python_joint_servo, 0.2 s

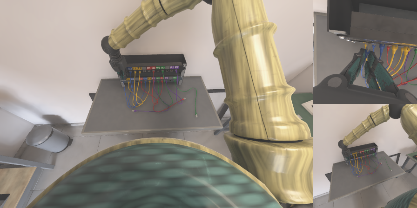R joints 124 -2 51 92 -64 -54 87, 740 189 176, 21 -3 -98, -19 -98 -1, 11. Torso joints 736. Base. Head -3 54. Camera 123 -4 675, 59 -3 -81, -5 -100 0
arm.servo_j([2.156, -0.033, 0.884, 1.598, -1.120, -0.947, 1.525])
arm.gripper.move(0.011)
torso.move(0.736)
base.move(0.000, 0.000, 0.000)
head.move(-0.048, 0.940)

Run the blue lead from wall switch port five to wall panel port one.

arm.servo_j([2.154, -0.034, 0.882, 1.591, -1.118, -0.948, 1.524])
arm.gripper.move(0.000)
